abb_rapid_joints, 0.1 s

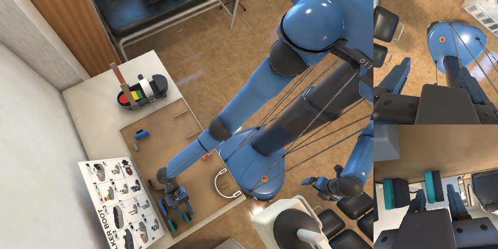R joints 16 27 45 59 -75 77, 615 -174 50, 30 77 -56, -93 37 0, 43. L joints 0 -46 140 0 -95 0, 166 216 104, 0 0 -100, 0 -100 0, 94. Torso joints 755. Base. Camera 563 -198 1121, -26 -22 -94, -63 78 -1
T_ROB_R: MoveAbsJ [15.6,26.7,44.7,58.8,-75.1,77.3], vmax, fine, tool0;
T_ROB_R: g_MoveTo 43.1;
T_ROB_L: MoveAbsJ [0.1,-45.8,140.4,0.0,-94.6,-0.1], vmax, fine, tool0;
T_ROB_L: g_MoveTo 94.0;
Set_torso [754.6];
Set_base [0.0,0.0,0.0];

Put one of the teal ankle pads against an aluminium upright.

T_ROB_R: MoveAbsJ [15.7,26.7,44.7,58.7,-75.1,77.3], vmax, fine, tool0;
T_ROB_R: g_MoveTo 3.1;
T_ROB_L: MoveAbsJ [0.0,-45.8,140.4,0.0,-94.7,0.0], vmax, fine, tool0;
